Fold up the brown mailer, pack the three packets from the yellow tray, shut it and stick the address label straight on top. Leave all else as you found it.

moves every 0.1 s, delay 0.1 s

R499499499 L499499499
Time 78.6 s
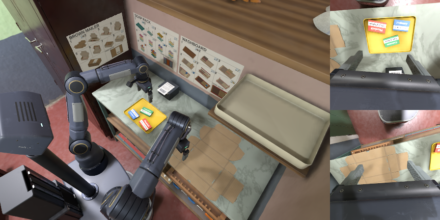C553 R514699341500600500438500578110e477643272 L471706431500600500438500578110e400647398

R499497499 L499497499
R499490500e501491501 L499490500e501491500
R499482500e501482501 L499482500e501482500
R499475499e500477501 L499475499e501477500
R499474499e500478501 L499473499e501478500
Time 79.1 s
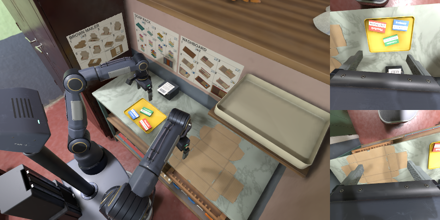C553 R514694341500600500438500578110e477640272 L471701431500600500438500578110e400643398

R500474499e501479501 L500474499e501479501
R499478499e501479501 L500478499e501480501
R499480499e500479501 L499480500e501480501
R499484500e500479500 L499484500e500479500
R499491500e501486500 L499491499e500486500
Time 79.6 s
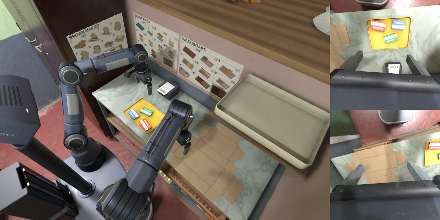C553 R514681341500600500438500578110e477626272 L471688431500600500438500578110e400630398

L499498499
hold
hold
R499499499
hold
B498495502
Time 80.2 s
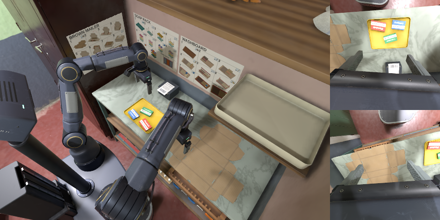C553 R514681341500600500438500578110e477625272 L471688431500600500438500578110e400629398

B495484505
B491472509
B488461512
B485452515
B483444518
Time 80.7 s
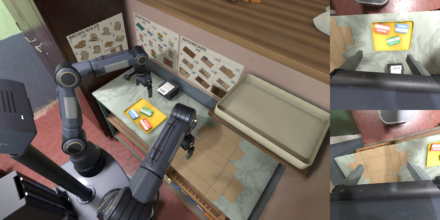C553 R517681333500600500436500577110e481625263 L472688422500600500436500577110e402628387

B481439520
B481438520
B480436521
B481440519
B483445518
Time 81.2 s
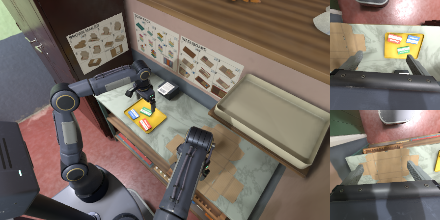C553 R530681308500600500430500572110e501625234 L478688393500600500430500572110e411629350

B486453515
B489464512
B492474508
B495486504
hold
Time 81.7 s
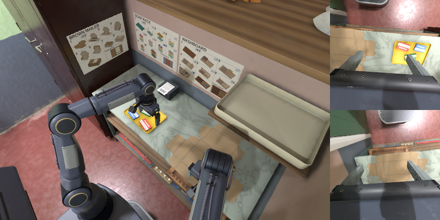C553 R538681294500600500427500569110e511625221 L482688377500600500427500568110e417629334

hold
hold
hold
R502502500501500500460 L502501499501500499460
R515515507503500497460 L512513501503500497460
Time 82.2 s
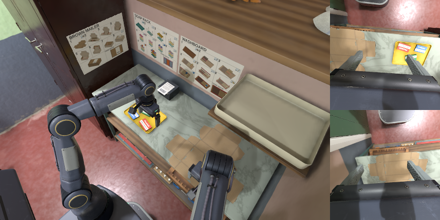C553 R538681294500600500427500568110e510625220 L482688377500600500427500568110e416629333

R529529514505500495460 L524527503506500495460
R537537517507500494460 L532534504507500494460
R537537517508500493460 L533534504508500493460
R537536517508500492460 L532533503508500492460
R537537518508500493460 L532533503508500492460
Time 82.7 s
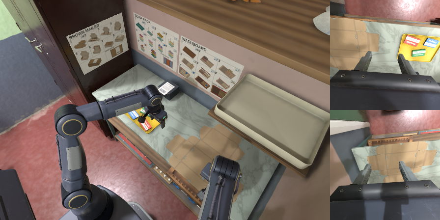C553 R554697302509599510427500569070e516627226 L496703379510599511427500568051e423631335

R538537518507499493460 L531533504508500493460
R538537518508499493460 L532534504508500493470
R537536517508500493460 L532532503507500492500
R537536517508500493464 L531532503508500492500
R537535518508500492500 L531532505508500493500
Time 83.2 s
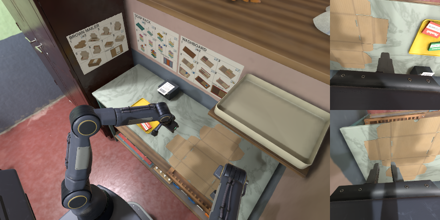C553 R574717311521595523427500568014e526633236 L513721381522595524427500568000e435635337

R537536518508500492500 L531534505508500493500
R536536518508500493500 L530533508508499492500
R535536519507500493500 L528533510508500493500
R535538520506500495500 L526534514505500495500
R532538521504500497500 L522534517
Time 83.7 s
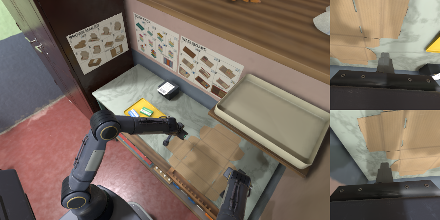C553 R592735320531589534427500568000e536641245 L528737384532588535426500568000e449642337

R531540522502500498500 L519535522
R526537521 L516532522
R515523513 L509520514
R505507504
hold
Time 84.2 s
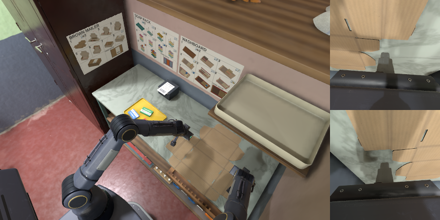C553 R607754330533587536427500568000e547659256 L538754394533587536426500568000e460657344

hold
hold
hold
hold
R498498501 L498499500
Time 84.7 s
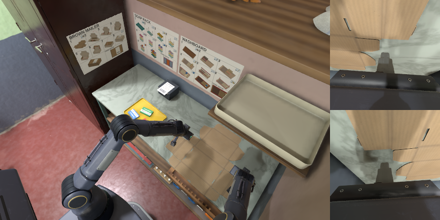C553 R607754330534587537427500568000e547659256 L538754394534587537426500568000e460657344

hold
R499498500
hold
hold
R497506499 L498506499
R496513499 L497513499
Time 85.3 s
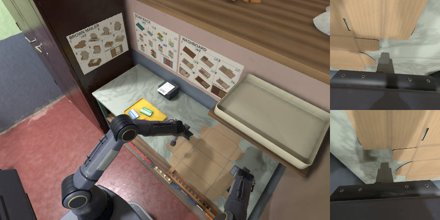C553 R607754330534587537427500568000e547659257 L537755394534587537426500568000e460657344

R496516499 L496516498
R496514498 L496513498
R496512497 L496510497
R495508495 L495508496
R489505488 L489505488
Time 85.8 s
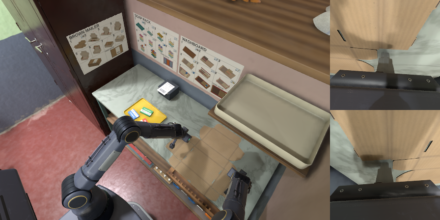C553 R605762329534587537427500568000e548661258 L536762393534587537426500568000e463659343

R480502479 L481502480
R475502473 L476502473500501501500
R474502472 L475502473
R474502472 L475502473
R475502473499501501500 L476502475
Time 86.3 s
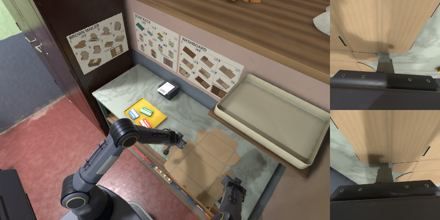C553 R594762318535586538427500568000e542652255 L525762382535586537427500569000e462650333

R479502478 L481502479
R485502485 L486502485
R492502492 L492502492
hold
hold
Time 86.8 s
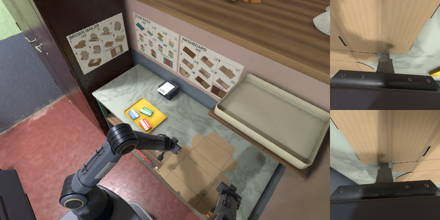C553 R589762312535586538427500568000e538647254 L520762376535586537427500568000e463647326

hold
R497502498
R490496498501499501500 L501496495497500502540
R478484498505497501500 L508485492494500505540
R465479496509496501500 L515478485492500507540
R455488489509495501500 L518485473491501508540e493503515
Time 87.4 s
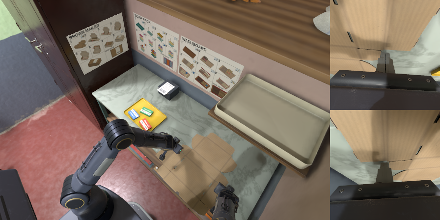C553 R583758311533584543425496566000e537645251 L523758374530589533427500568007e459646330

R449497484508496501500 L520495463491501509540e506509506
R448500482507497500500 L520500460491500508540e513512500
R447500483505499498500 L520500460491500508540e516513497
R446500482503501495500 L520499460491500508540
R447500482501503493500 L519499461491500508528
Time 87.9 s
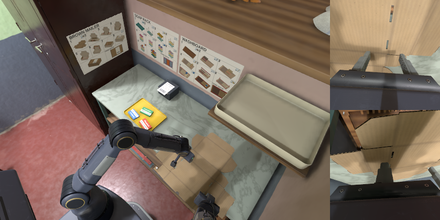C553 R556756303532578554422489562000e526636250 L533756354516597517427500569079e462650333

R448500482501504493500e461499541 L519501460491500508500
R450504484501504493500e463509549 L516504466492500507500
R453512486501504493500e466524561 L511510476495500504500
R462523491501504493500e473543570 L506515488498500502500
R474534498501503495500e481560570 L502516495
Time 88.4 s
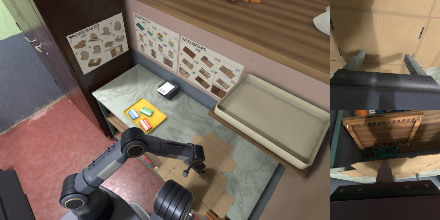C553 R528761294546571553426498567000e505644282 L542760337503600504427499569100e473660329

R490532507501501497500e492549547 L500513499
R504519515e500522518 L499512500
R510506515500501499500e503501500 L499511500500500500500
R507501508e502496496
Re501498498
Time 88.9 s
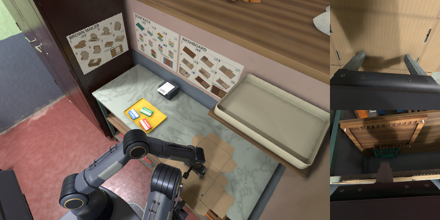C553 R529770299550569552427501569000e503656294 L542762337504600504427500569100e474662329

hold
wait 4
R500500499
hold
hold
hold
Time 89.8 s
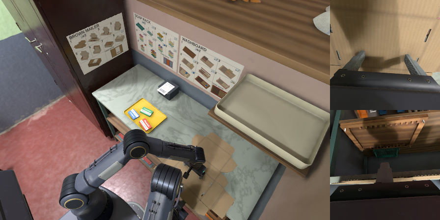C553 R529770299550569552427501569000e503656293 L542762337503600504427500569100e474662329

R497490501501501500500
R494480502
R496475503502501499500
R501475505504500497500
R505475509506500495500
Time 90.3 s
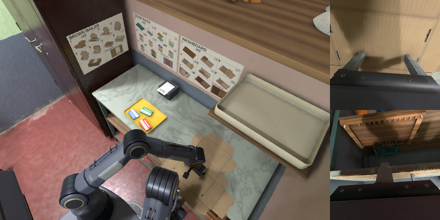C553 R527762300552567554428500570000e499646287 L542762337503600504427500569100e474662330

R508475513507500493500
R511478517507500493500
R513482519507500494500
R515486520506500495500
R516492521504500496500
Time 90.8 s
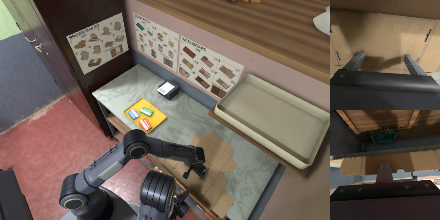C553 R533752308557556560428499569000e497642283 L542762337504600504427500569100e474662329

R517498521
R517504519
R514509515
R510511511e503514513
R505509506e500510510
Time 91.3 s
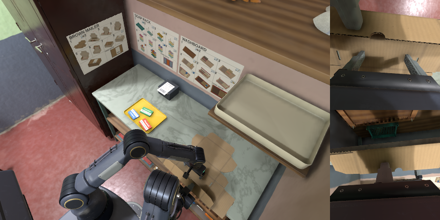C553 R539753316559553561428499570000e500644284 L542762337504600504427500569100e474662329

R502505502500500500500e500506505
Re501503502
R500502499499500501500
R495497490496500504500
R490492480493500507500
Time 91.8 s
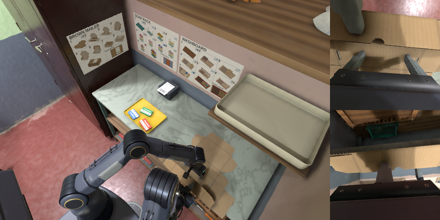C553 R540754316559554561428499570000e499646286 L542762337504600504427500569100e474662329

R489494472490500509500
R492500468488500511500
R499505466488500512500
R508508466488499513500
R517508467489498514500
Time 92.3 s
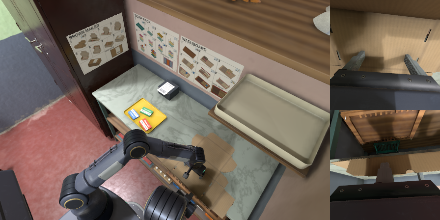C553 R536754301546574549428499569000e502633269 L542762337504600504427500569100e474662329

R524507468490498513500
R527506468491498513500
R525505470492498512500
R517502480495499507500
hold
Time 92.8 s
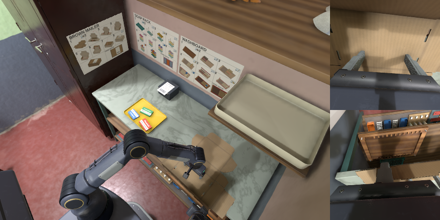C553 R549757285526589537426493567000e520630244 L542762337503600504427500569100e474662330

hold
hold
hold
hold
R508498507
R516497514499500500500
